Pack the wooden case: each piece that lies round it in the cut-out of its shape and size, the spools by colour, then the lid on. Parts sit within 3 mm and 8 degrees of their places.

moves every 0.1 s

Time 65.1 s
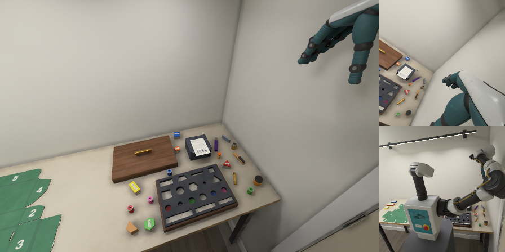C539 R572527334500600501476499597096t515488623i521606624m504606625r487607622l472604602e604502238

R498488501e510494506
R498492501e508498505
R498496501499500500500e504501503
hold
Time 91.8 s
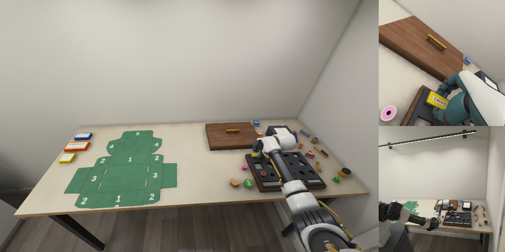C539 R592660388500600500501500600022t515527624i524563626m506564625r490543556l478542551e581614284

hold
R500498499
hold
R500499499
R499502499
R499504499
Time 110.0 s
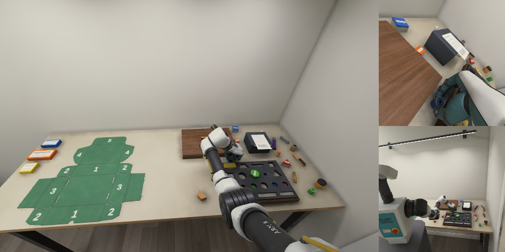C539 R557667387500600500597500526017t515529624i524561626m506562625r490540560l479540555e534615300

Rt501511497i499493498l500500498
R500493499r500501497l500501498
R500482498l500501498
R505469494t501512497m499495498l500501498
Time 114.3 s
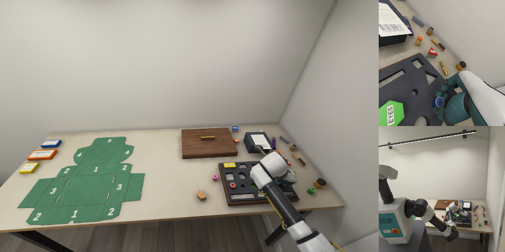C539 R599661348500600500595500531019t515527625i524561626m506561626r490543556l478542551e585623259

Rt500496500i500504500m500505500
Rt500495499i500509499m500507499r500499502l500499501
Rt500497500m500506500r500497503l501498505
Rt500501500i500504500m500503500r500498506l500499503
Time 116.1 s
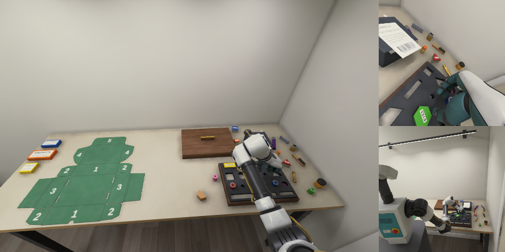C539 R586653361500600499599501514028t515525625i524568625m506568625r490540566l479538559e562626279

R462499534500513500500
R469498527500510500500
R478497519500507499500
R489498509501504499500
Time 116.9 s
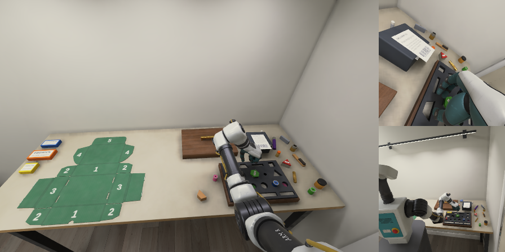C539 R573653373500600500600500498028t515525625i524568625m506568625r490540566l479538559e545620294

hold
B500499499
B500494493
B499485482
B498473470
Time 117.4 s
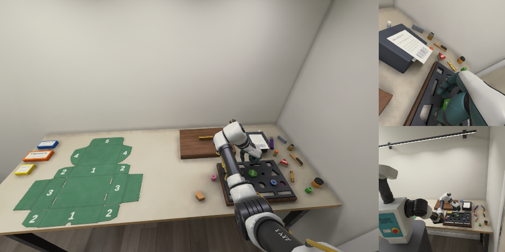C539 R574653373501600500600499498028t515525625i524568625m506568625r490540566l479538559e547620294

R504500499500500501500 B497463459
B496457452
B496455448
B496456449
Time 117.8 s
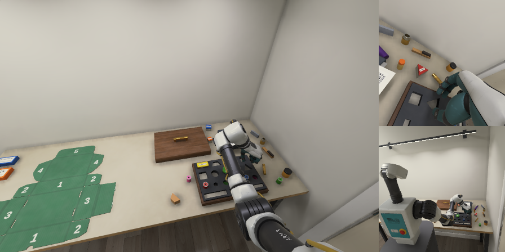C539 R573653373500600500600500498028t515525625i524568625m506568625r490540566l479538559e545620294

B496460453
B497467462
B498477473
B499488486
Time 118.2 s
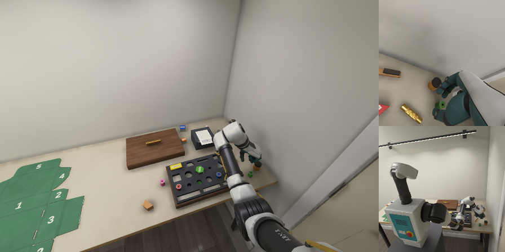C539 R572653373499600500600501498028t515525625i524568625m506568625r490540566l479538559e545620294

hold
hold
hold
hold
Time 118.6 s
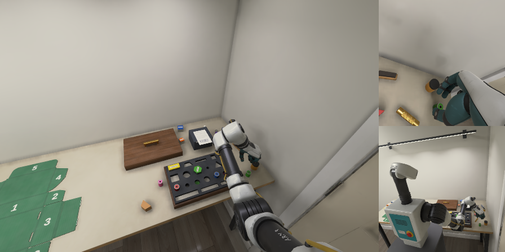C539 R572653373500600500600500498028t515525625i524568625m506568625r490540566l479538559e545620294

hold
hold
hold
hold
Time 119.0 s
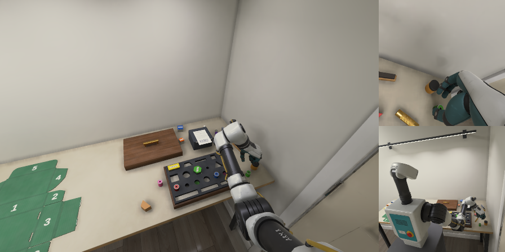C539 R573653373500600500600500498028t515525625i524568625m506568625r490540566l479538559e545620294

hold
hold
R490501505500503500500
R481505512500506500500
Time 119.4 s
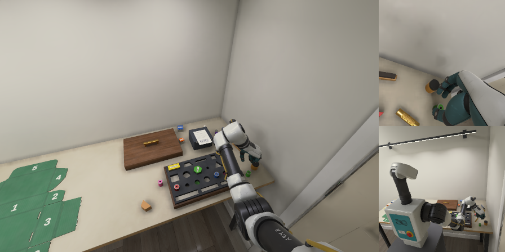C539 R573653373500600500600500498028t515525625i524568625m506568625r490540566l479538559e544619295

R472512518500507500500
R472518518500507499500
R480522511501505499500
R492520503501503500500
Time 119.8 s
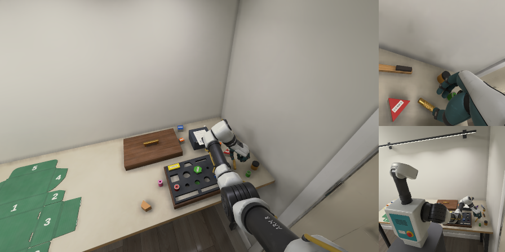C539 R562661381500600499599500488028t515525625i524568625m506568625r490540566l479538559e535612303

R500513498
hold
hold
hold
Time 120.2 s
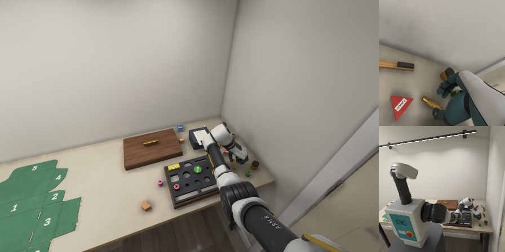C539 R562664381500600500599500487028t515525625i524568625m506568625r490540566l479538559e535612303

R498505500500499500500
R498511500
R499515499
R500512499
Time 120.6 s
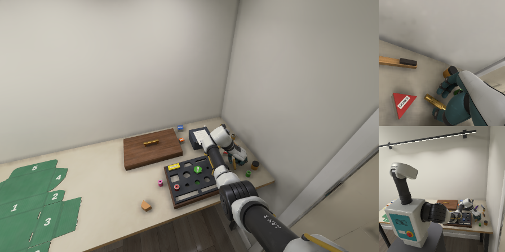C539 R562668381500600500599500488028t515525625i524568625m506568625r490540566l479538559e535612303

R500508499
R499501499
hold
Rt501506500i500495500m500495500
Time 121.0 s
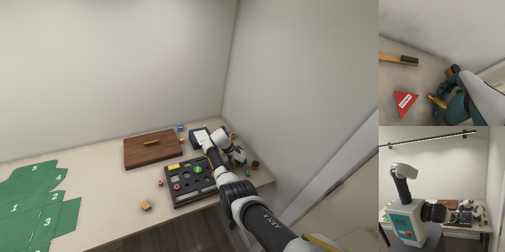C539 R562671381500600500599500488028t515526625i524568625m506568625r490540566l479538559e534611304

hold
Rt500506500i500495500m500495500
Rt500506500i500495500m500495500
Rt500505500i500495500m500495500
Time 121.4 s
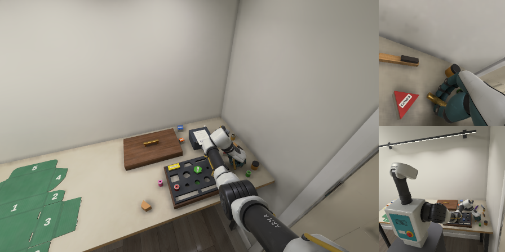C539 R562671381500600500599500488013t515533625i524561626m506561625r490540566l479538559e534611304

Rt500506500i500495500m500495500
Rt500501499m499500500
Rt500507498i499498499m500498499l500501500
Rt501512496i499496498m500496498r500501498l501501498
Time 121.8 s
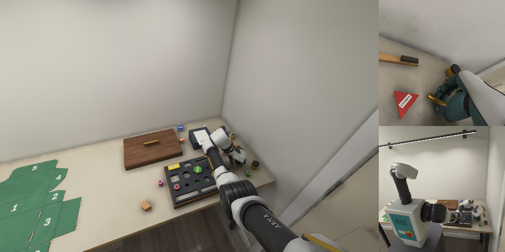C539 R562671381500600500599500488011t515534625i524559626m506559625r490540566l478539559e534611304

Rt501515495i499494498m500494497r500500497
Ri499494498r500500497l501500497
Ri499493498m499493497r500500497
Rr500500497l500500498
Rr500500497l500500498
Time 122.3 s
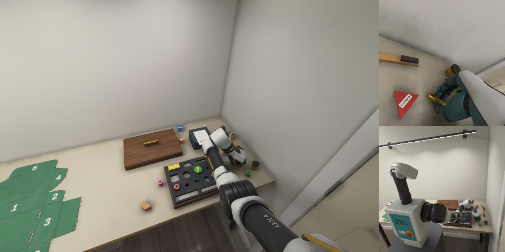C539 R562671381500600500599500488009t515535624i524559626m506559625r490540561l479539556e534611304

hold
Rr500501497l500501498
R499491498500499500500
R499479498500497500500r500501498l500501498
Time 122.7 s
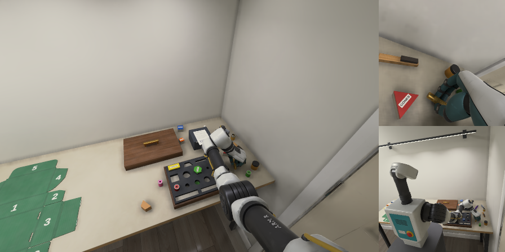C539 R562669381500600500599500489009t515535624i524559626m506559625r490541558l479540553e534612303

R497469496500493500500
R496468492500487500500r499501498l500501498
R494473488500482500500
R493480487500479499500
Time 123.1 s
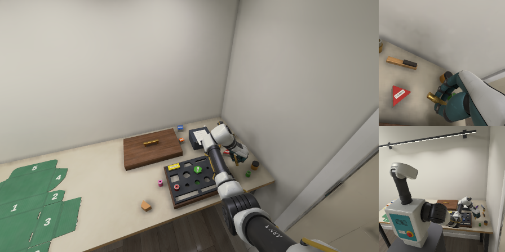C539 R560658378500600500600500508009t515535624i524559626m506559625r490542556l478541551e536618297

R493486488500479499500r500502499
R493490489500479500500
R494492488500479500500
R493494488501480500500
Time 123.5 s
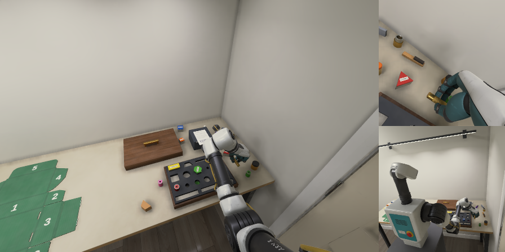C539 R558655374500600500593500536009t515535624i524559626m506559625r490543555l478542551e538625287

R493495488501480500500
R493496488500480500500
R494496488500479500500
R493497489500479500500
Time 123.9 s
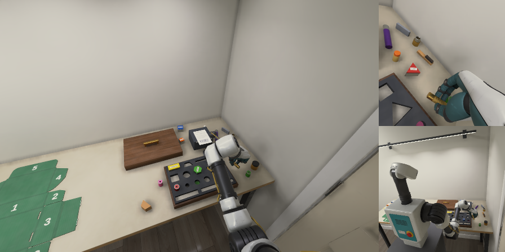C539 R555654369500600500579500561009t515535624i524559626m506559625r490543555l478542551e540629278

R493498489500479500500
R493498488500480500500
R494498488500480501500
R493498488500480501500
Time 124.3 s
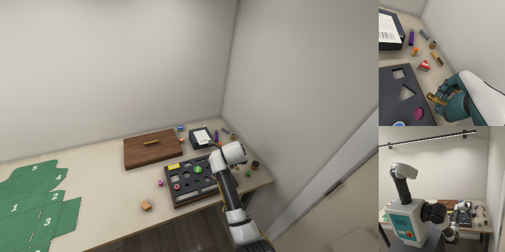C539 R553654365500600500558500581009t515535624i524559626m506559625r490543555l478542551e544632271

R493499488500480500500
R493498489501480500500
R493498489501479500500
R493498489500479500500
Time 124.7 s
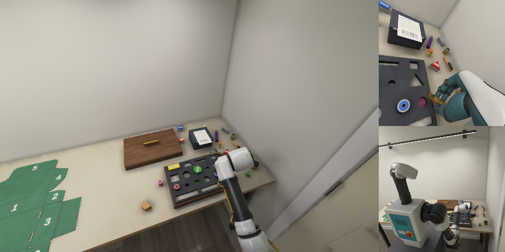C539 R550654361500600500533500594009t515535624i524559626m506559625r490543555l478542551e549634264

R493499488500480500500
R493498489500480500500
R494498489500480500500
R493498489500479501500
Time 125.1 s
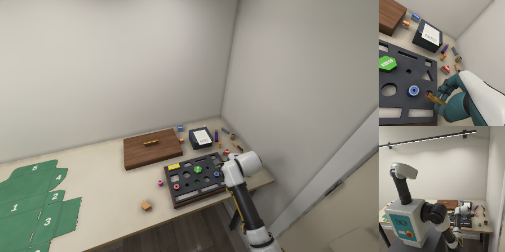C539 R548654357501600500509500600009t515535624i524559626m506559625r490543555l478542551e556634259

R493499488500480501500
R493499489500480500500
R494502490500482500500i498492497
R494505491500483500500
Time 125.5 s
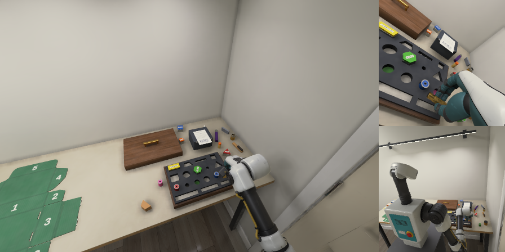C539 R545655353500600500478500598009t515535624i524559625m506559625r490543555l478542551e565632256

R495511492500487500500
R497517496500492500500
R498517498
R498509499500499501500
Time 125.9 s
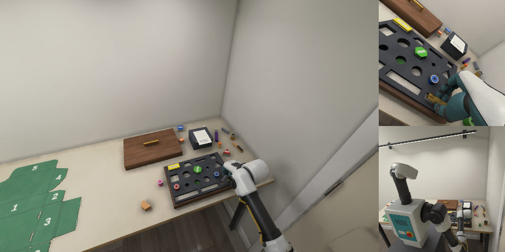C539 R544661351500600500469500595009t515535624i523559625m506559625r490543555l478542551e567632253

hold
R500498500500500500500
hold
hold
R499500501
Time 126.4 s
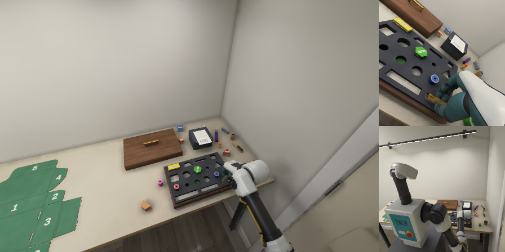C539 R544661351500600500468500595009t515535624i523559625m506559625r490543555l478542551e568632253

hold
R499501501
hold
R499501500
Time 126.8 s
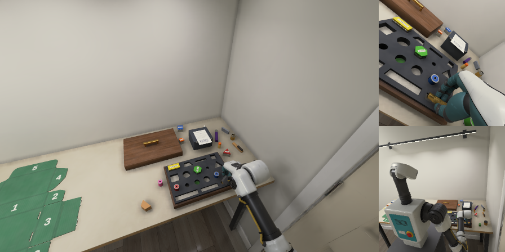C539 R544662351500600500468500595009t515535624i523559625m506559625r490543555l478542551e567632253

Rt501510497i499495498m500495498
Rt500503499i500498499m500498499
Rt500499500i500501500m500501500
Rt500497500i500503500m500503500
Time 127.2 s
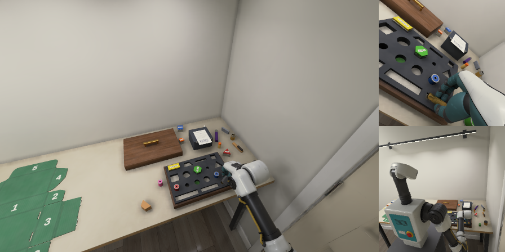C539 R544662351500600500468500595012t514533625i523560625m506560625r490543555l478542551e567632253

Rt500497500i500504500m500504500
R499499500t500497500r500499502l500499501
Rr500498504l500499504
Rr500497505l500499503
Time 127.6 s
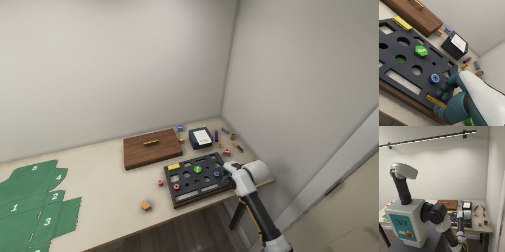C539 R544662351500600500468500595018t514530625i523563625m506563625r490542558l478540553e567632253

Rr500499506l501499505
hold
Rr500500503l500500503
Rr500500502l500500502
Rt501500500r500500502
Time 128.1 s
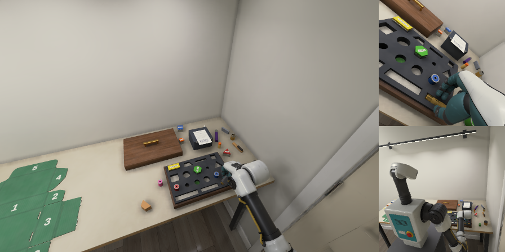C539 R544662351500600500468500595018t515530624i523563625m506563625r490541565l478540558e567632253

Rr500500502
R500492501500501500500l501500501
R501481504501503500500
R505475512502508501500t500497500i500504500m500504500
R510479520503514502500
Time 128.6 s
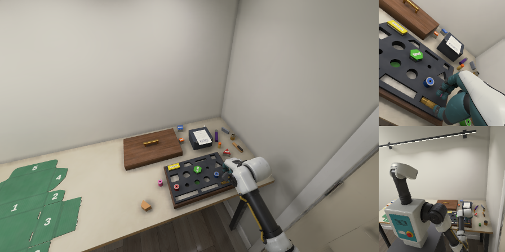C539 R545658353500600501471499596019t515530625i523563625m506563625r490541566l479540559e568631255

R514487526503519502500
R514493527503520503500
R513497527504520503500
R514499527504520503500
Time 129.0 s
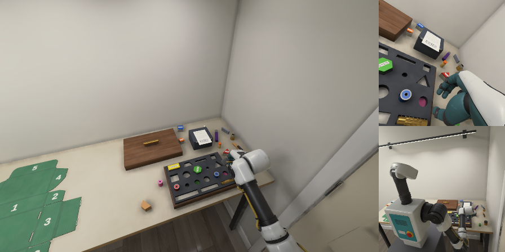C539 R551654364496600506500494600025t515527625i523567625m506567625r490541566l479540559e566631261

R514499528504520503500
R514499528503520504500
R514499527503520504500
R514499527503520504500
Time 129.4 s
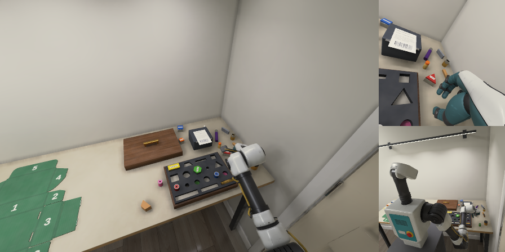C539 R557654376493599512528490596025t515527625i523567625m506567625r490541566l479540559e562630269

R514498527503520505500
R514498527503520505500
R514498527503520505500
R514499527503519505500
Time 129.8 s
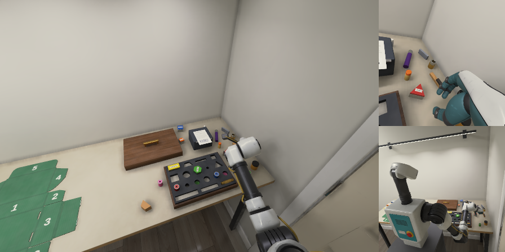C539 R563654387490598518554490584025t515527625i523567625m506567625r490541566l479540559e558627279

R514499527503519506500
R514498527502520506500
R514498526502520507500
R514498526502519507500
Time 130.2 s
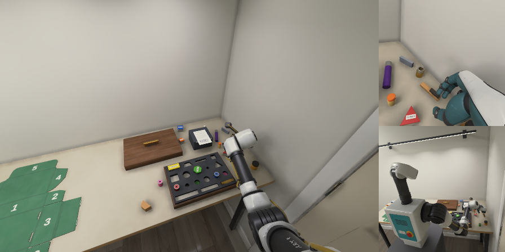C539 R568654397487596524573493568025t515527625i523567625m506567625r490541566l479540559e554622290

R514502525502518507500
R513506524501517506500
R509514517501513505500
R504519508501507502500
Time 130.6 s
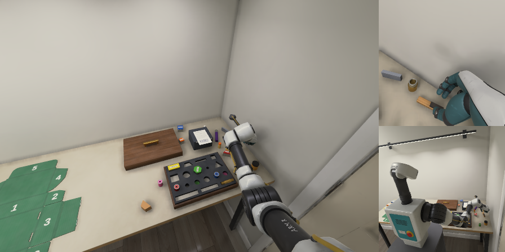C539 R575657408484594529588500547025t515527625i523567625m506567625r490541566l479540559e551613301

R501518501
hold
R499500498
R499498498500500500500
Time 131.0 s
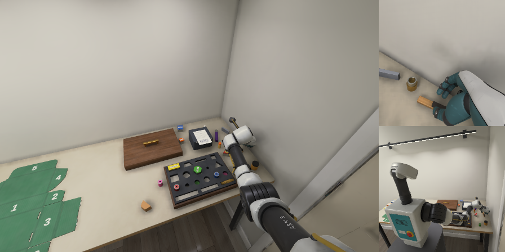C539 R575662409484594530589500546025t515527625i523567625m506567625r490541566l479540559e550612302

hold
hold
hold
hold
R500497498
